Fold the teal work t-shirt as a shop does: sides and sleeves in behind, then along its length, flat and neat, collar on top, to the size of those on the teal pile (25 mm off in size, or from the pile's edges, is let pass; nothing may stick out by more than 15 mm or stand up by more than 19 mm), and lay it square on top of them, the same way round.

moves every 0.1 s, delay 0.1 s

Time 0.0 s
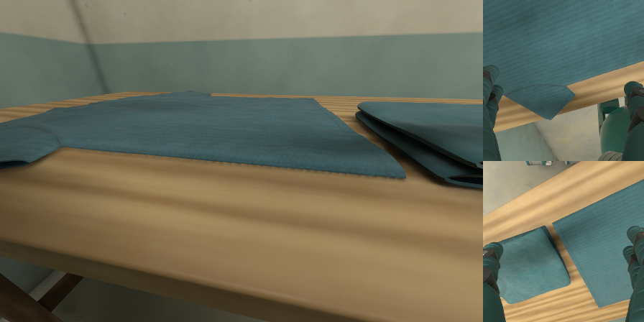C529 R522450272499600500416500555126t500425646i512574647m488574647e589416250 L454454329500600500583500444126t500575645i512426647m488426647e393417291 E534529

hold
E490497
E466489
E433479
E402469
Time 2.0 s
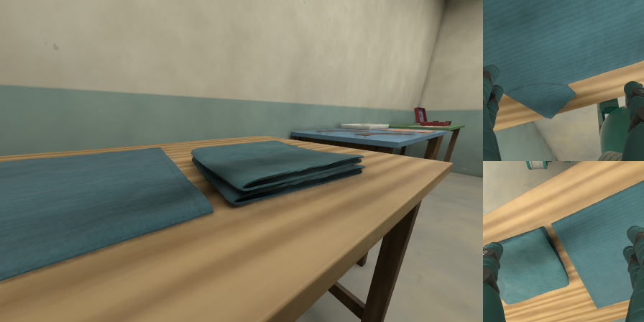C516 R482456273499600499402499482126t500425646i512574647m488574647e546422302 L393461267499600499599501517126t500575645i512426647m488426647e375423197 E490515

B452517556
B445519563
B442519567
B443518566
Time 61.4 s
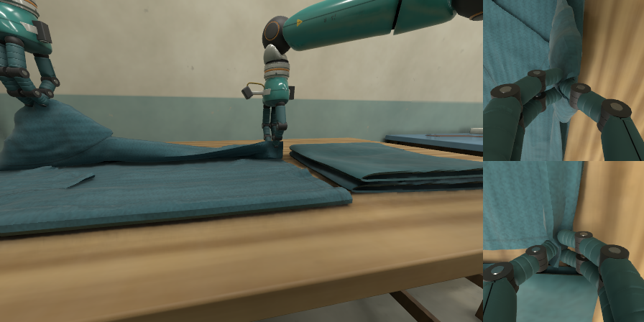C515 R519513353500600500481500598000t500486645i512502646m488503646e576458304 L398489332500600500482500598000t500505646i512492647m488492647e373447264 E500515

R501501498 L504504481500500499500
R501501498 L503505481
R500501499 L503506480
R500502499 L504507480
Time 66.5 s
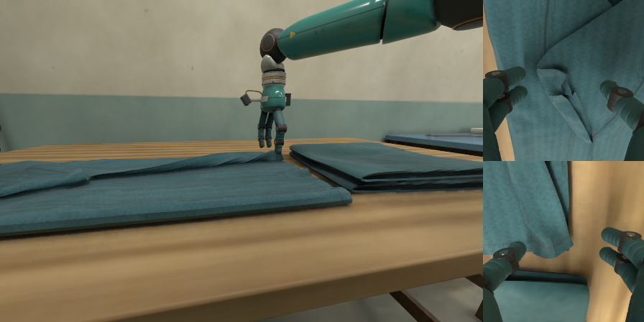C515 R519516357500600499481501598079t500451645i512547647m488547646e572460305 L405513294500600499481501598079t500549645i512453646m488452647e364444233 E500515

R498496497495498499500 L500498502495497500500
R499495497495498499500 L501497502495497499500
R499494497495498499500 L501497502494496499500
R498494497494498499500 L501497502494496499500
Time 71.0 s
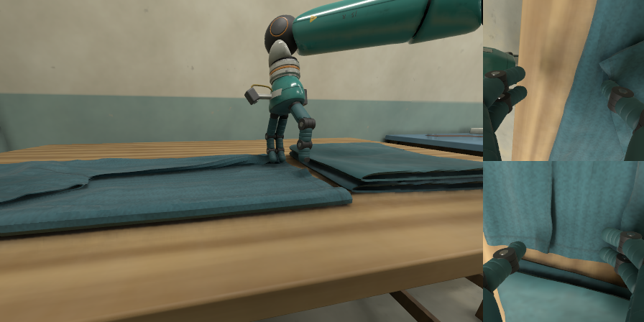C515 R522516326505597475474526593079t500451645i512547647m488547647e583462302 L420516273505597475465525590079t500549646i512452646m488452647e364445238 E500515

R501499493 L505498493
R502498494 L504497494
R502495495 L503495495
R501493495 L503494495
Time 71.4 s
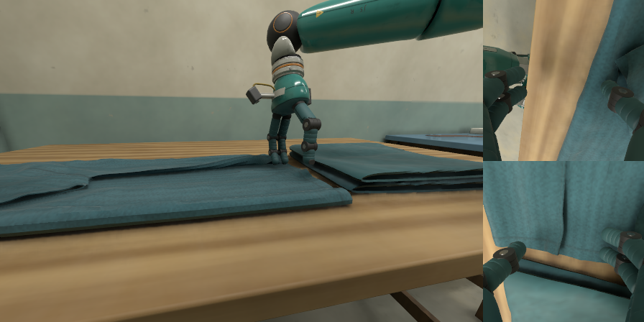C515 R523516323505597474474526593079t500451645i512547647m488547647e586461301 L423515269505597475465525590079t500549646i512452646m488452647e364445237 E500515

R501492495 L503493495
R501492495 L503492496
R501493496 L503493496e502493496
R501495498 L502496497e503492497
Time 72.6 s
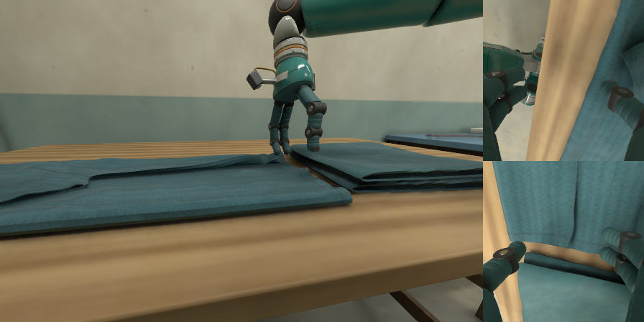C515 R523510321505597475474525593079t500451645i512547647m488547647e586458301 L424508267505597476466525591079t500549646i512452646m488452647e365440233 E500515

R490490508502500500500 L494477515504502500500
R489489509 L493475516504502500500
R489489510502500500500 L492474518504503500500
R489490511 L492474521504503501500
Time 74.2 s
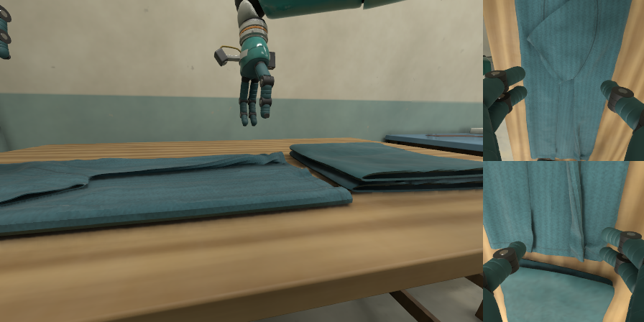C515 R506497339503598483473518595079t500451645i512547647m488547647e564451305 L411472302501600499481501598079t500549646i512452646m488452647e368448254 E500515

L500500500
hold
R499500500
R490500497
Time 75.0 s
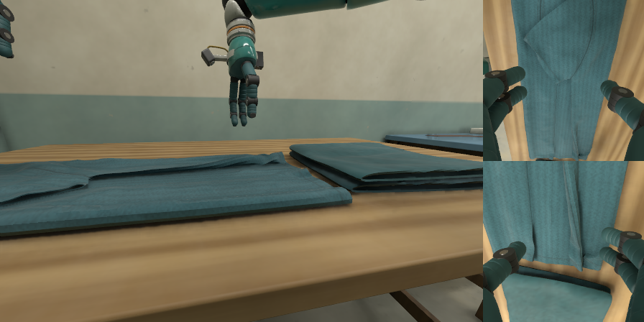C515 R500497338504598482474519595079t500451645i512547647m488547647e556452305 L411472303500600500481500598079t500549646i512452646m488452647e368448253 E500515

R480505492498501500500
R481506492
R482507493499501499500
R483508492499501499500
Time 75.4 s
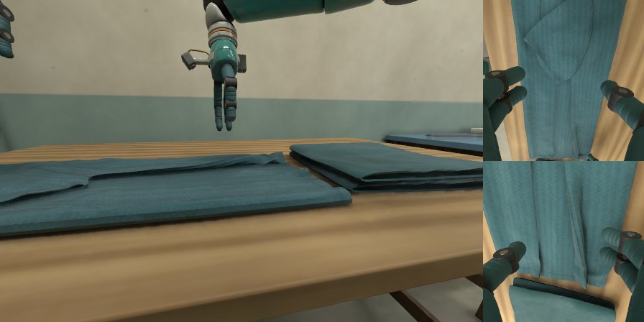C515 R490499333504597478476522595079t500451645i512547647m488547647e549453305 L411472303500600500481500598079t500549646i512452646m488452647e368448253 E500515

R484508492498501500500
R486509491
R488509491499501500500
R490510491
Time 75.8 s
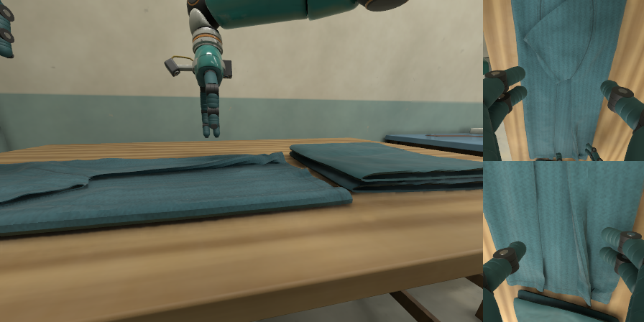C515 R483503330505597476478525594079t500451645i512547647m488547647e543455304 L411472303500600500481500598079t500549646i512452646m488452647e368448253 E500515

R491511492
R493512492
R494513491e499504501
R496516491e502504501
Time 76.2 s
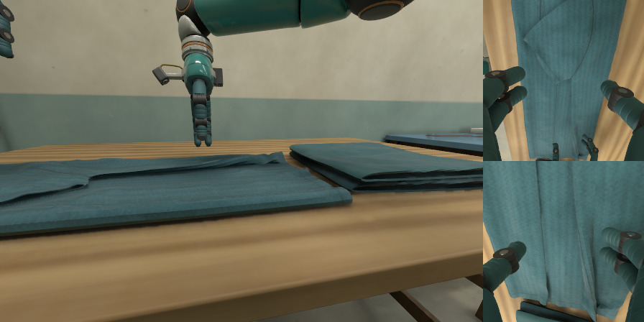C515 R479508326505597475478525594079t500451645i512547647m488547647e541458304 L411472303500600500481500598079t500549646i512452646m488452647e368448253 E500515

R498517490
R504515490
R510510491
R517506493
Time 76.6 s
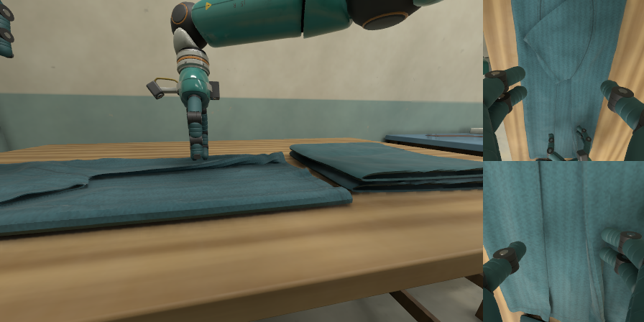C515 R478515322505597475478525594079t500451645i512547647m488547647e543460305 L411472303500600500481500598079t500549646i512452646m488452647e368448253 E500515

R522504495499500500500
R523502498
R522501500
R521501502
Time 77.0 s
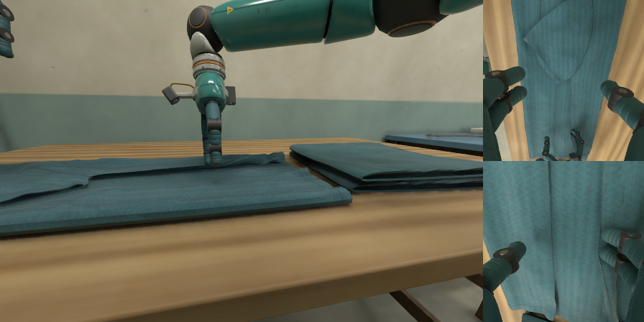C515 R487516320505597475479526594079t500451645i512547647m488547647e553461306 L411472303500600500481500598079t500549646i512452646m488452647e368448253 E500515

R521500502
R522500503
R522500503
R521500504
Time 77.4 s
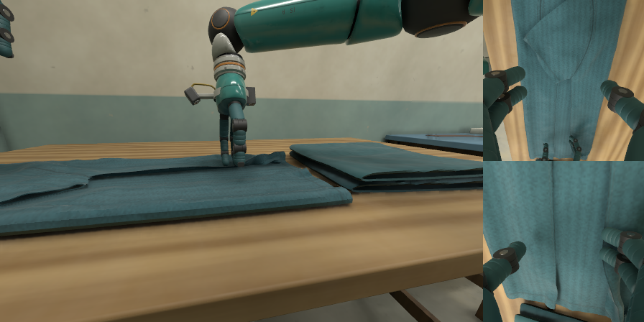C515 R496517321505597475478526594079t500451645i512547647m488547647e563461306 L411472303500600500481500598079t500549646i512452646m488452647e368448253 E500515

R520500505
R520500506
R520500506
R520500506
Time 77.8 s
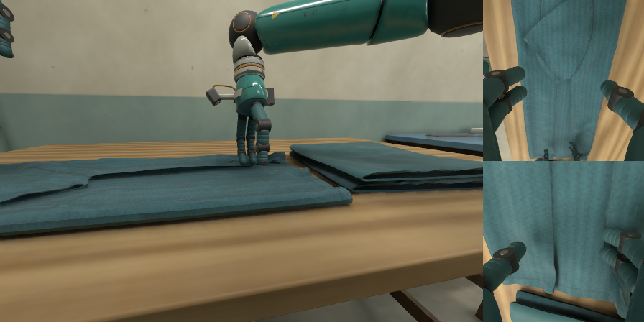C515 R505517323505597475479526594079t500451645i512547647m488547647e570462305 L411472303500600500481500598079t500549646i512452646m488452647e368448253 E500515

R520500506
R521500505
R523500504
R522500504
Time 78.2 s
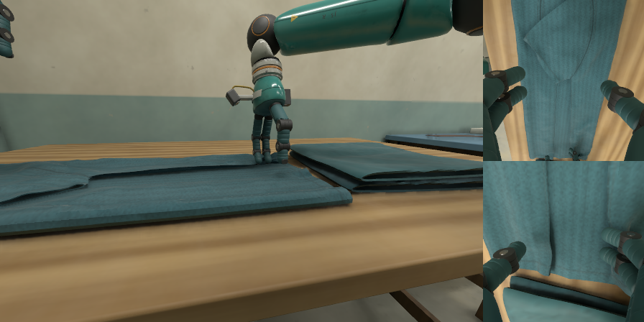C515 R514517325505597475479526594079t500451645i512547647m488547647e577462304 L411472303500600500481500598079t500549646i512452646m488452647e368448253 E500515

R520500503
R516500497
R513499491
R508497488e512494495
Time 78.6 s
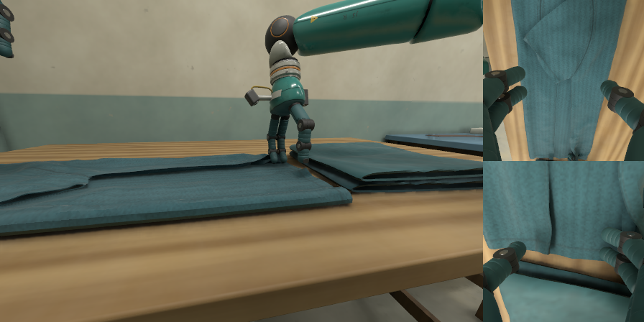C515 R522517326505597475479526594079t500451645i512547647m488547647e584462302 L411472303500600500481500598079t500549646i512452646m488452647e368448253 E500515

R505495487
R502492489
R500489493
R498484496
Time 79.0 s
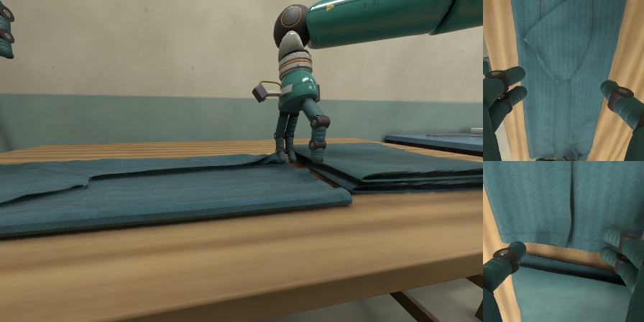C515 R526515321505597475478525594079t500451645i512547647m488547647e589460300 L411472303500600500481500598079t500549646i512452646m488452647e368448253 E500515

R496481496
R494478496
R493477497
R494484499
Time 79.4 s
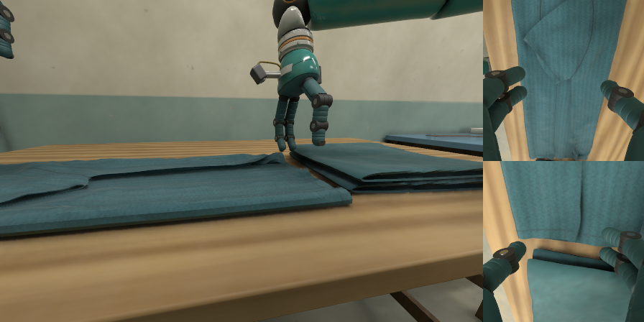C515 R524507319505597475479526594079t500451645i512547647m488547647e588456300 L411472303500600500481500598079t500549646i512452646m488452647e368448253 E500515

hold
hold
hold
R500500500
hold
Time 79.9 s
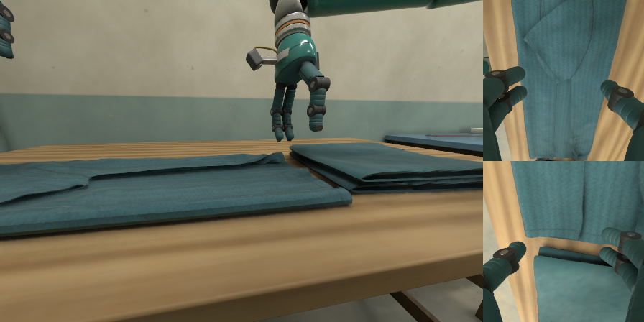C515 R523503318505597475478526594079t500451645i512547647m488547647e587454300 L411472303500600500481500598079t500549646i512452646m488452647e368448253 E500515

R497500505500501499500
R493500510500503499500
R489500514500504499500
R488501516500504499500
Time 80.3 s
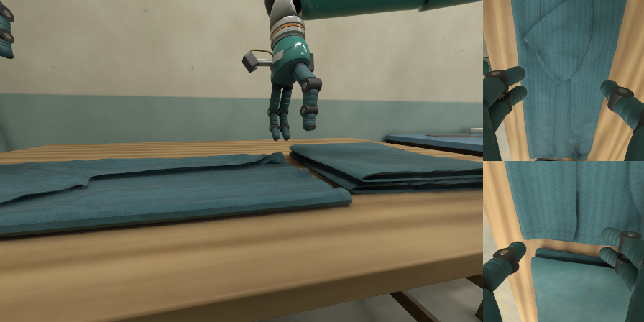C515 R521503321505597474481526595079t500451645i512547647m488547647e584454301 L411472303500600500481500598079t500549646i512452646m488452647e368448253 E500515

R488502517501504499500
R487504518501504499500
R486505518501505499500
R487506518501505498500
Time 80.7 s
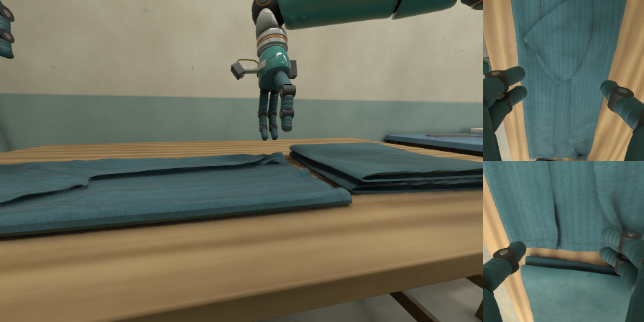C515 R515504329505597474488526596079t500451645i512547647m488547647e576455303 L411472303500600500481500598079t500549646i512452646m488452647e368448253 E500515

R488507517500504499500
R489508515500504499500
R491508513501504499500
R493508511501503499500
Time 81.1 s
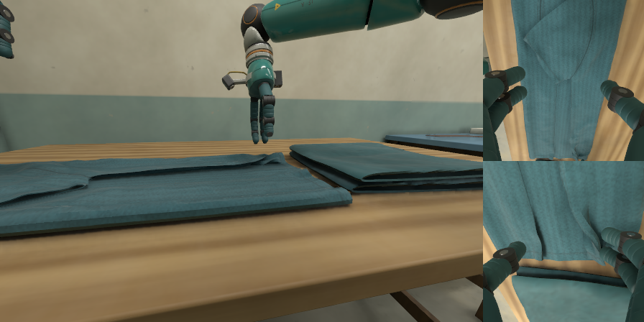C515 R510507336505596474495526596079t500451645i512547647m488547647e567457305 L411472303500600500481500598079t500549646i512452646m488452647e368448253 E500515

R494508509501503499500
R495507507
R497504504500501500500
R499502502500501500500
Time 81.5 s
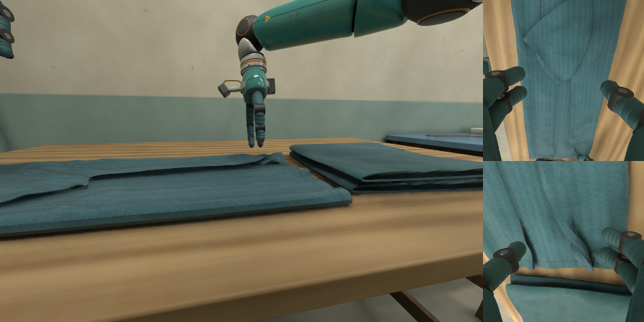C515 R507510340505597475499526597079t500451645i512547647m488547647e561458306 L411472303500600500481500598079t500549646i512452646m488452647e368448253 E500515

hold
hold
R502504499
R505508499
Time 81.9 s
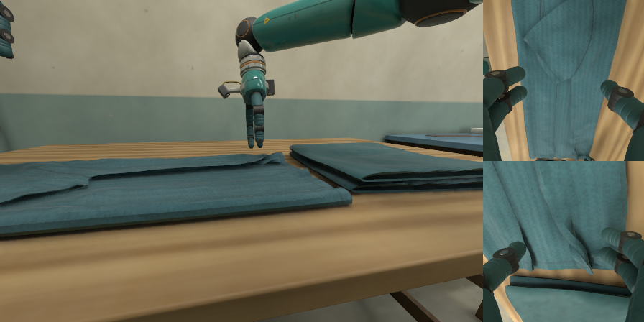C515 R507510340505597475500525597079t500451645i512547647m488547647e561458306 L411472303500600500481500598079t500549646i512452646m488452647e368448253 E500515

R506510499500500501500
R506509498
R506507496
R507505495
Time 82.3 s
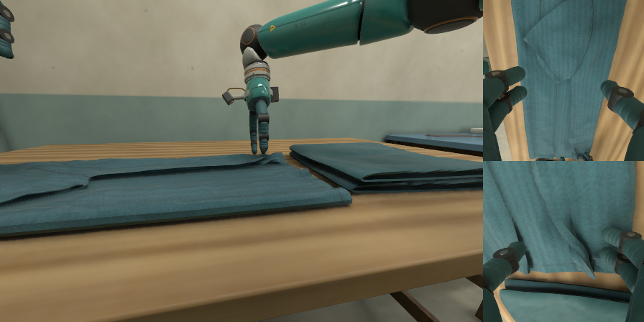C515 R510514339504597475499525597079t500451645i512547647m488547647e564460306 L411472303500600500481500598079t500549646i512452646m488452647e368448253 E500515

R508504494
R509504493e512499499
R509503493e513497498
R508501492
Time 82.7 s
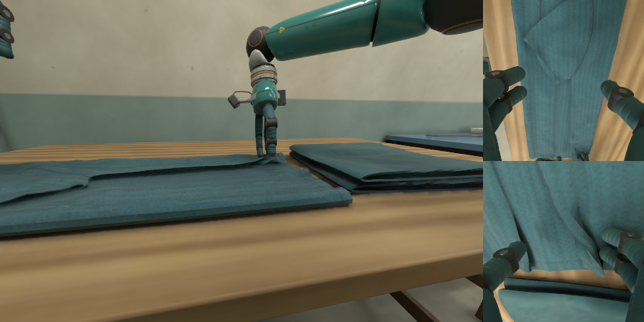C515 R514516336504597475499525597079t500451645i512547647m488547647e569461305 L411472303500600500481500598079t500549646i512452646m488452647e368448253 E500515

R508501492
R509501492
R509501492
R508501492
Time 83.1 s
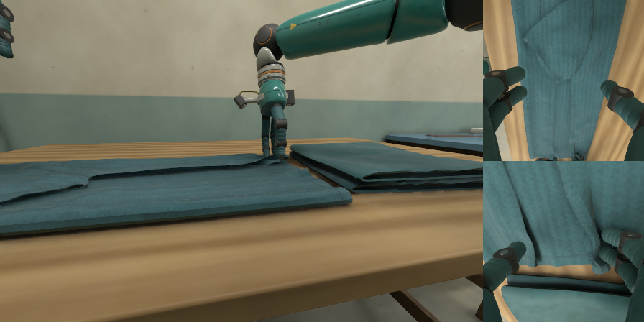C515 R517517333504597475499525597079t500451645i512547647m488547647e575460304 L411472303500600500481500598079t500549646i512452646m488452647e368448253 E500515

R507501491
R507500490
R506500489
R506500489
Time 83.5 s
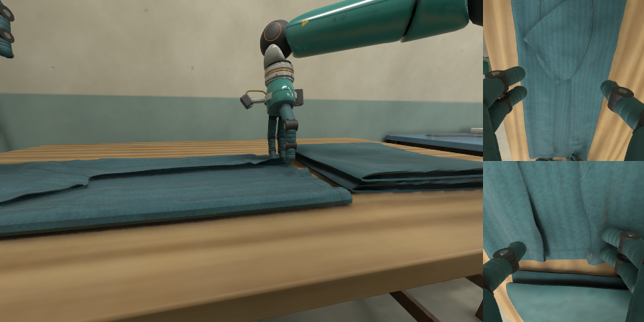C515 R521517329505597475499525597079t500451645i512547647m488547647e580460303 L411472303500600500481500598079t500549646i512452646m488452647e368448253 E500515

R505500489
R505500489
R505500489
R505500489
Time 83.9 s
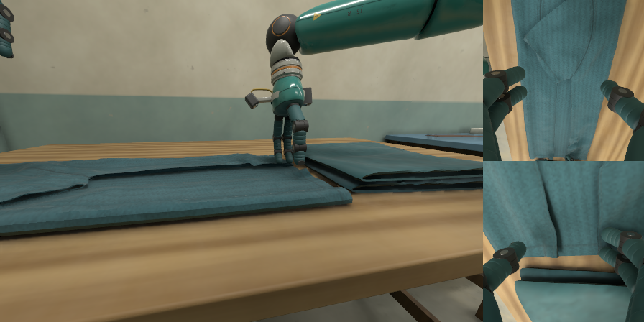C515 R523517324505597475499525597079t500451645i512547647m488547647e585460301 L411472303500600500481500598079t500549646i512452646m488452647e368448253 E500515

R504500488
R503499489
R503497490
R502495491
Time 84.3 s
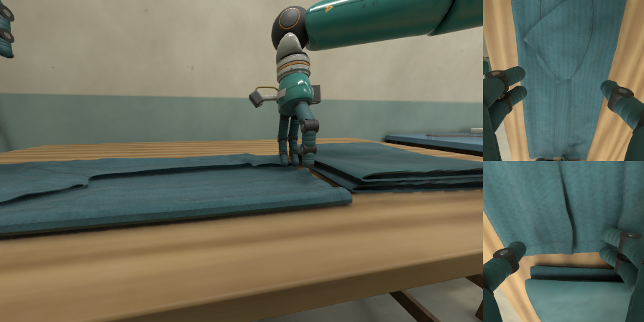C515 R525517319504597475499525597079t500451645i512547647m488547647e588460300 L411472303500600500481500598079t500549646i512452646m488452647e368448253 E500515

R501492492
R501489493
R500489495
R498489497
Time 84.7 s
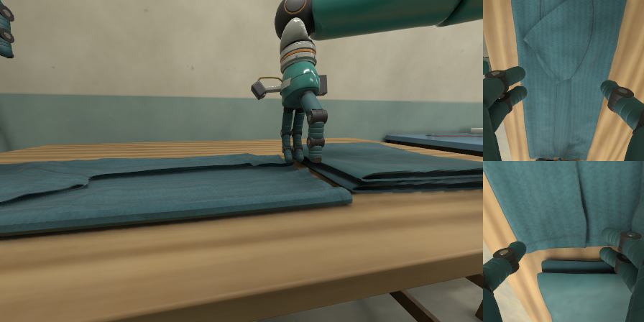C515 R525513316505597475499525597079t500451645i512547647m488547647e590458299 L411472303500600500481500598079t500549646i512452646m488452647e368448253 E500515

R497489499
R497490499
R497491499
R496490500
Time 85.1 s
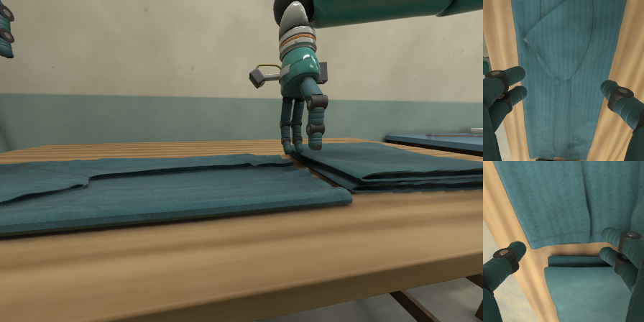C515 R524508315505597475499525597079t500451645i512547647m488547647e590456299 L411472303500600500481500598079t500549646i512452646m488452647e368448253 E500515

R494490500
R494490500e493492502
R494491500
R493491501
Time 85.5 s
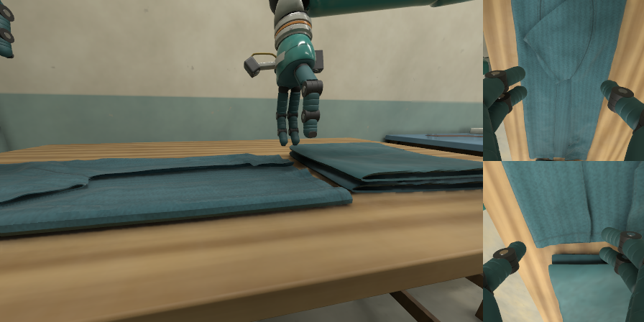C515 R522504315505597475499525597079t500451645i512547647m488547647e588454299 L411472303500600500481500598079t500549646i512452646m488452647e368448253 E500515

R492491501
R493491501
R496494501
hold
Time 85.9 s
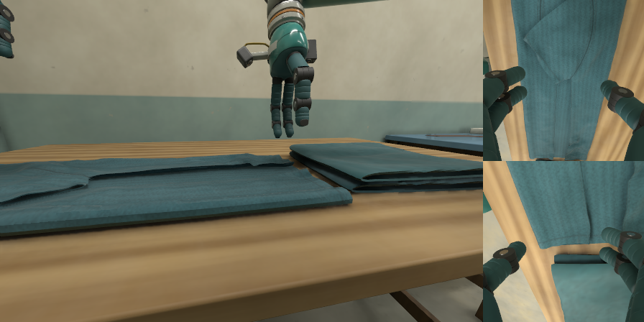C515 R519500315505597475499526597079t500451645i512547647m488547647e585452300 L411472303500600500481500598079t500549646i512452646m488452647e368448253 E500515

hold
hold
R496501502502499500500t500496500i500504500m500504500 L492502499t500504500i500496500m500496500
R492501504503498501500 L485505498
R489502505504497501500 L480507497501500500500t500503500
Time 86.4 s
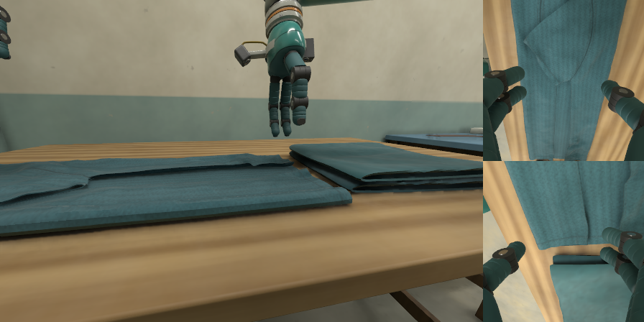C515 R518500316505597476499524597081t500450645i512548647m488548647e584451300 L410472303500600500481501598081t500550646i512452646m488452647e367447252 E500515

R488503506505497501500t500499500m500502500 L478508497
R488503506505496502500 L477510497
R488504507505496502500 L476512497
R488505507505497502500 L476514496
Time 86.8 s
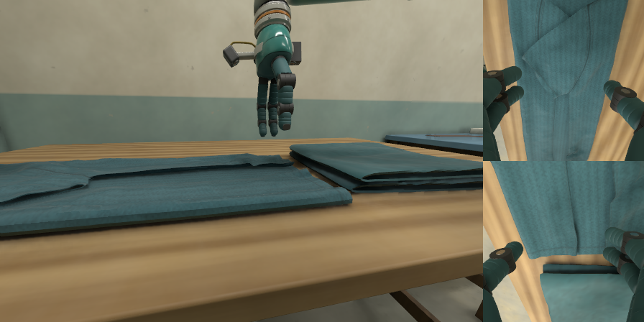C515 R512501318503599483493517598087t500447645i512551647m488551647e580452302 L399476302500600500481500598086t500552646i512449646m488449647e365444242 E500515

R488506506506497501500 L477516496
R489507505506496501500 L479518497
R490507505505496502500 L481519497
R492508505504497501500 L484520497
